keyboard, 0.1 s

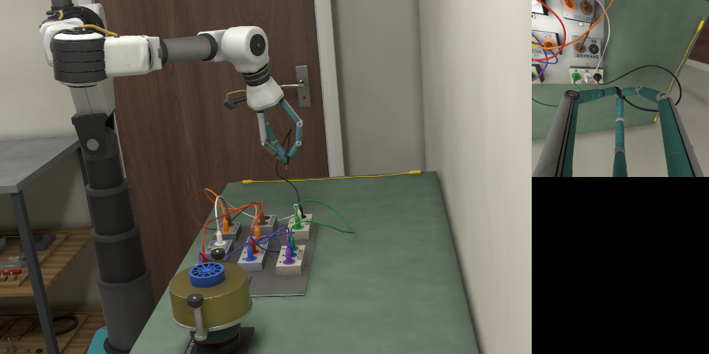R -6 491 1643, 21 95 22, 50 -30 81, 11, tips 0 -15 200, 9 4 198, -10 4 199. Base. Camera 664, -3 31 95, 99 11 0

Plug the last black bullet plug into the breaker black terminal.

> a18 f3 s13 i3 l3 x11
